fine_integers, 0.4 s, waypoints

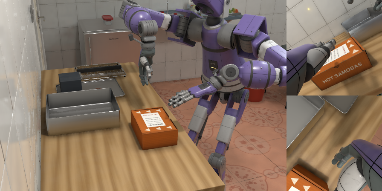R 511 -74 184, 39 55 -74, -40 -62 -67, 70, tips 15 4 124, 23 89 126, 7 89 125, -10 40 66. L 491 141 98, 19 -22 -96, -83 48 -28, 30, tips 55 -104 75, 27 -144 97, 5 -154 102, -17 -145 97. Base. Camera 1574 793 752, -69 -58 -43, -64 77 0
51124,-7429,18427,-23254,7012,-2938,6996,1504,407,12437,2333,8889,12557,653,8916,12546,-999,4015,6607,49083,14055,9792,-15031,26508,-4471,3024,5522,-10353,7473,2664,-14360,9652,467,-15394,10184,-1748,-14545,9719,0,0,0

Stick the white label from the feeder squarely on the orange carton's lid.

51129,-7433,18410,-23260,7017,-2942,6968,1512,417,12440,2329,8910,12556,646,8901,12543,-999,3997,6538,48337,15359,10791,-15189,26478,-4476,2953,5481,-10401,7421,2658,-14350,9663,467,-15362,10244,-1742,-14549,9773,-1,11,-1
